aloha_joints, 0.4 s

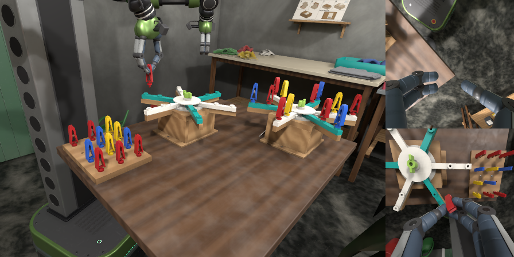R joints -44 -15 109 19 -63 142, 306 25 203, 2 -8 -100, -23 -97 7, 0, tips 0 -10 144, 12 13 147, -12 3 144. L joints 32 -13 106 -40 -91 -95, 303 441 206, 0 0 -100, -47 88 0, 37, tips 0 28 130, 12 -27 131, -12 -26 131. Torso joints 833. Base. Camera 770 -590 354, -40 82 -42, 89 46 5
[0.551, -0.219, 1.856, -0.697, -1.581, -1.663, 0.30, 0.000, 0.028, 0.130, 0.012, -0.027, 0.131, -0.012, -0.026, 0.131, -0.763, -0.266, 1.901, 0.333, -1.099, 2.483, 0.00, 0.000, -0.010, 0.144, 0.012, 0.013, 0.147, -0.012, 0.003, 0.144, 0.833, 0.000, 0.000, 0.000]

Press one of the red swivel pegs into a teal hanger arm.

[0.550, -0.219, 1.858, -0.697, -1.581, -1.663, 0.30, 0.000, 0.028, 0.130, 0.012, -0.027, 0.131, -0.012, -0.026, 0.131, -0.879, -0.165, 1.733, 0.161, -0.963, 2.783, 0.00, 0.000, -0.002, 0.141, 0.012, 0.001, 0.142, -0.012, 0.001, 0.143, 0.833, 0.000, 0.000, 0.000]
